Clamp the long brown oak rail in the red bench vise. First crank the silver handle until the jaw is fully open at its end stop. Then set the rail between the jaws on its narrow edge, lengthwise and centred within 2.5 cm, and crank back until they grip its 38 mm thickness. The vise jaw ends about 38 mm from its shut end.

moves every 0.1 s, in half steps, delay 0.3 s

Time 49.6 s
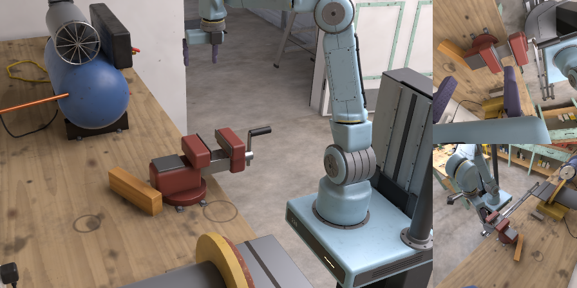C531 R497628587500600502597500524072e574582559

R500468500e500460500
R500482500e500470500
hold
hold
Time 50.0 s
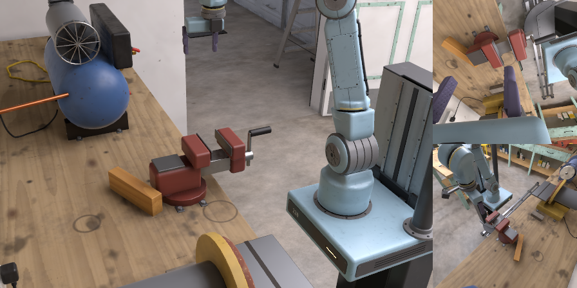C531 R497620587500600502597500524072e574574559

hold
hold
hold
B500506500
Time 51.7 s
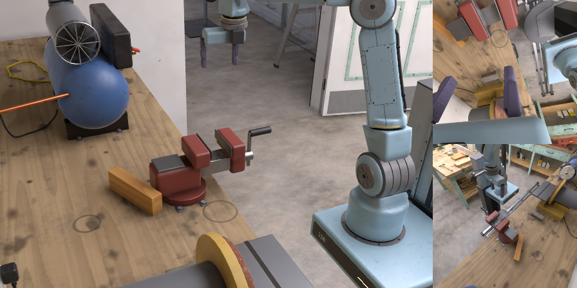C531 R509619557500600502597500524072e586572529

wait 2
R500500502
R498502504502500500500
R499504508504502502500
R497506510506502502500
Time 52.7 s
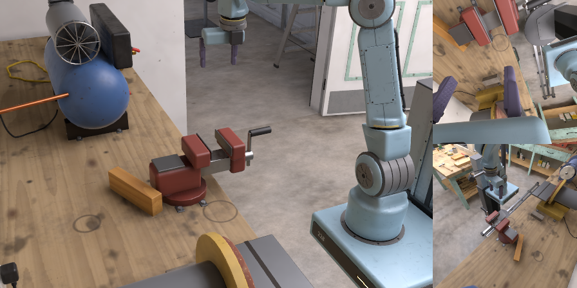C531 R509621559499600506597500523072e586572529

R492514525513502507500
R492514527515502507500
R490514529517502507500e504500506
R488514531517502509500
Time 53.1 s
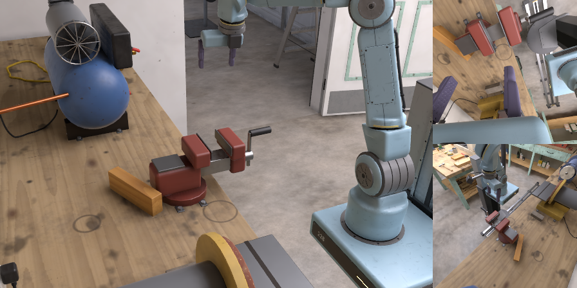C531 R507623564495599514598501522072e587572529

R489516533517502511500
R487516533517500513500
R484514531517500513500
R484514531517500515500
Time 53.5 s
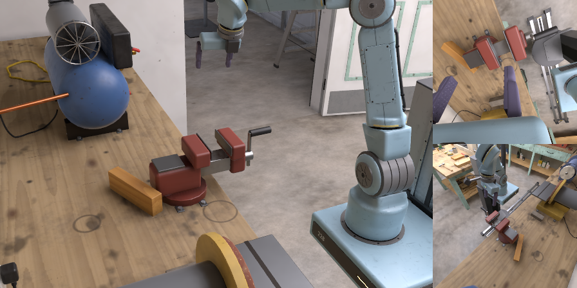C531 R505627571490596526598505521072e587572530

R480514528517498517500
R480512526517496517500e506500504
R480512524516496519500e506502505
R478514522514494521500
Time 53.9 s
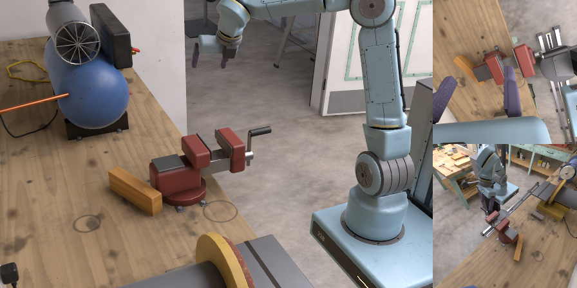C531 R501630578480590538597513522072e588572530

R475512516514492521500
R475512512512492521500
R476512506510490521500
R476512500508488521500
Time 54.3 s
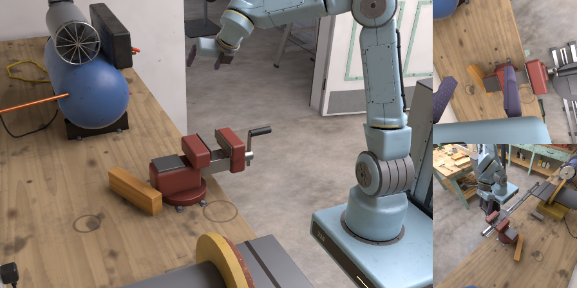C531 R496633582465582546593524528072e589572530

R475512494504486524500
R475514488502484524500e506500505
R478514482500482522500e507500507
R480514474496482522500e506500504
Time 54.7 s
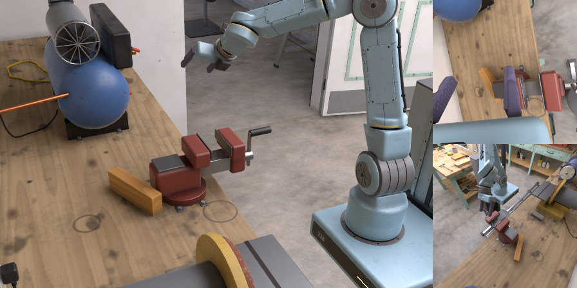C531 R491636582448572547585537537072e589572530

R481514467494480523500e504500502
R479502466504470520500e504500500
R469474468527454514500
R463454465547442510500e503498492
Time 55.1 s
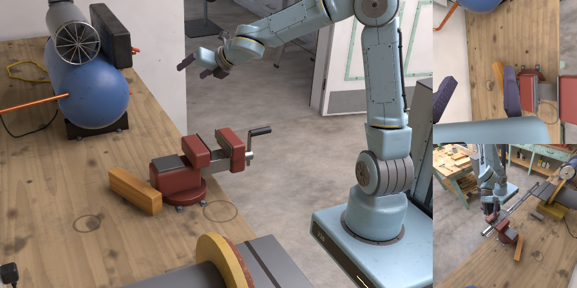C531 R486639577431562537572551547072e590572531

R469452458555436506500e503496490
R476456452554434504500e503496488
R486464447554434502500
R496480474538448501500
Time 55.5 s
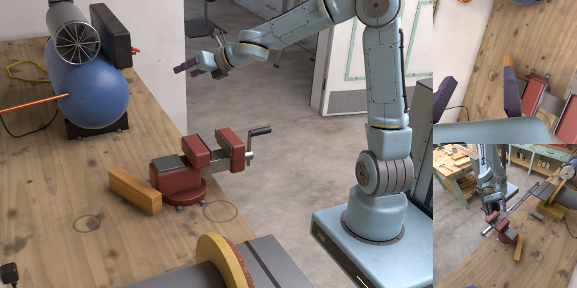C531 R480631569415548521541536584072e591571529

R506498520512464503500
R514510547498474502500
R520516553494478498500e496516548
R526520546494480496500e495514543
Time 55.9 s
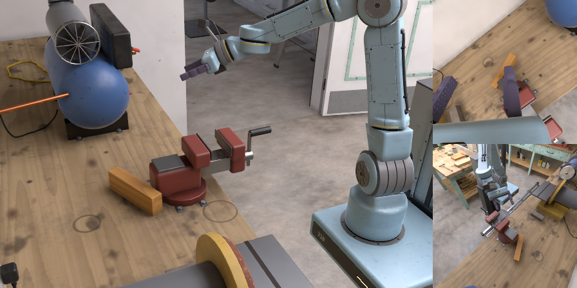C531 R478626564410543498503511599072e592572531

R530526544496480494500e498516544
R536530545495480492500e500518544
R539532541495482492500
R541534535495484490500
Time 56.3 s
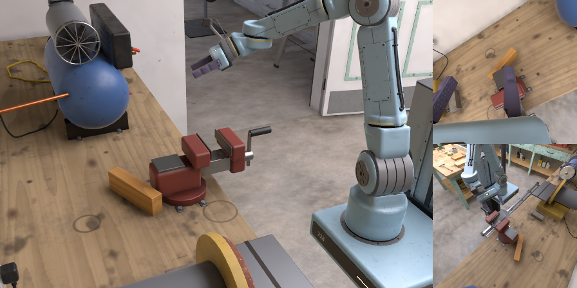C531 R484631574412545482488515598072e591575542

R543536535495484488500
R543534533495484488500
R542534529495484488500
R542532527497488488500
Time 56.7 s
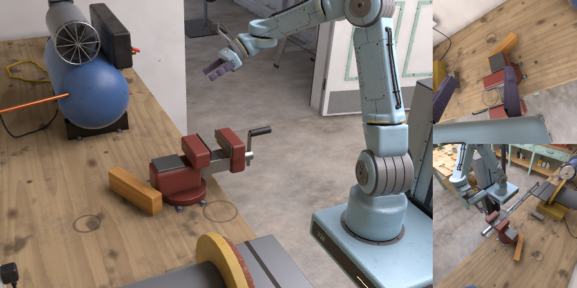C531 R493638583419550469476520595072e591579550

R542532523497488486500
R538530519497490488500
R536528519497492490500
R531522516497492490500
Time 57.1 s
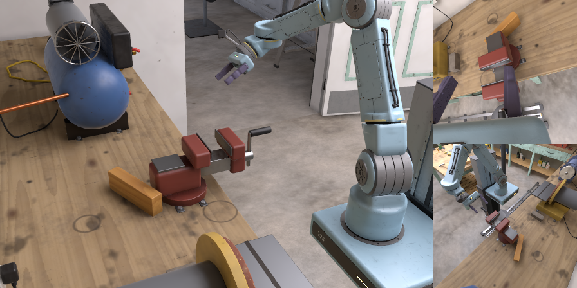C531 R502645588428556459468525591072e592583557

R527518512497492490500
R523516510497494492500e495506508
R519514509498496494500
R512510505
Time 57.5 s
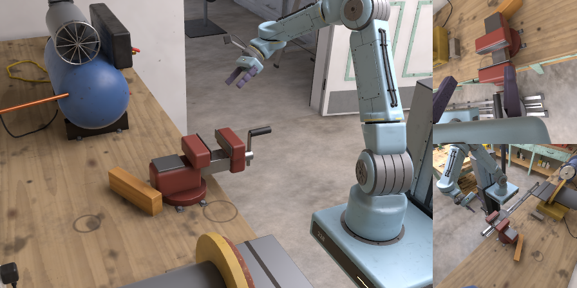C531 R509650592435560454464530589072e593585560

R506504504500498498500
hold
R500500500
hold
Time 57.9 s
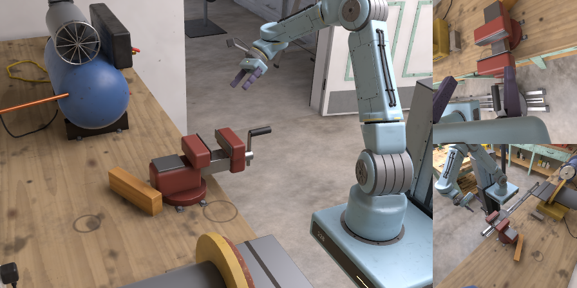C531 R513652593437561452463532588072e592586562

hold
R516520495500502500460
R533538489500502500460
R545550486500500500460
R549558484500500500460
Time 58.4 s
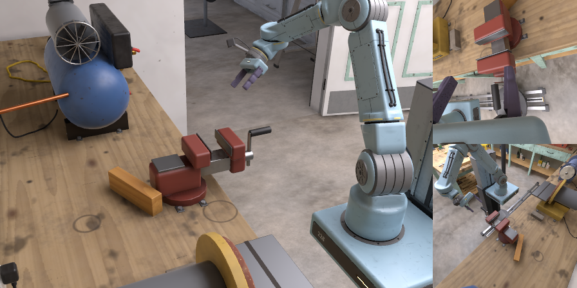C531 R513653593438562452463531588072e593585561

R547562484500500500460
R543566486500500500463
R533572489
R527574490
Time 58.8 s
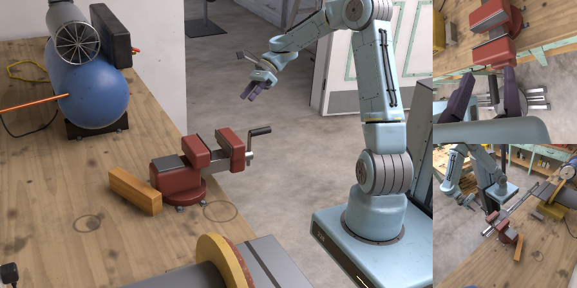C531 R523665590437561452464531588030e596586562

R525560484e510518523
R524542474e513506511
R521512466e511488487
R519486458e509474467
